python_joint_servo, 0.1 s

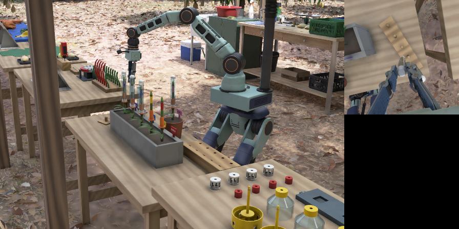R joints 65 42 4 72 1 63 -48, 323 -541 935, 8 -2 -100, -25 -97 0, 25. Torso joints 304. Camera 1863 1502 1550, -64 -70 -31, -74 67 1
arm.servo_j([1.142, 0.736, 0.067, 1.251, 0.015, 1.103, -0.846])
arm.gripper.move(0.025)
torso.move(0.304)

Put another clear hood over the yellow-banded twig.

arm.servo_j([1.138, 0.729, 0.066, 1.255, 0.015, 1.110, -0.842])
arm.gripper.move(0.022)
